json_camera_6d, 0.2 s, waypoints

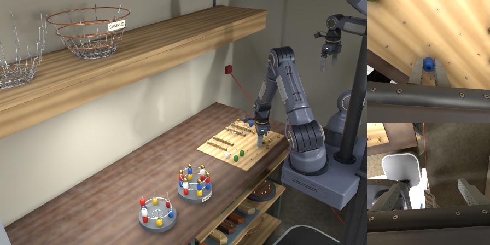R 749 -294 1733, 5 87 48, 73 -36 59, 110. L 399 106 1758, 4 87 48, 6 -49 87, 19. Base. Camera 993, -4 -87 -48
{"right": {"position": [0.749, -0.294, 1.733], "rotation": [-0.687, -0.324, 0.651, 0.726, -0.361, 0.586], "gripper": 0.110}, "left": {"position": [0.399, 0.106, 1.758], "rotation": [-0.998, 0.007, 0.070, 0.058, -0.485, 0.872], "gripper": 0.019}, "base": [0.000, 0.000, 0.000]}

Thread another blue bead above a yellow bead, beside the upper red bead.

{"right": {"position": [0.749, -0.294, 1.733], "rotation": [-0.687, -0.325, 0.650, 0.725, -0.363, 0.585], "gripper": 0.110}, "left": {"position": [0.398, 0.089, 1.747], "rotation": [-0.998, 0.007, 0.070, 0.058, -0.487, 0.872], "gripper": 0.010}, "base": [0.000, 0.000, 0.000]}
